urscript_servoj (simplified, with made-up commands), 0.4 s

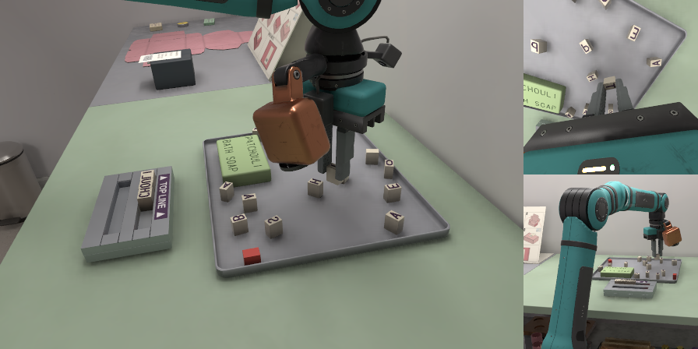R joints 0 15 85 0 80 131, 811 -2 73, 0 0 -100, 75 -66 0, 19. Camera 769 -464 349, -10 85 -52, 99 7 -8
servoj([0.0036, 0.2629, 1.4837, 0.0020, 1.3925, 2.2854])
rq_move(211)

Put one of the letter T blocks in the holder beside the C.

servoj([0.0268, 0.0636, 1.7149, 0.0026, 1.3616, 1.8342])
rq_move(255)
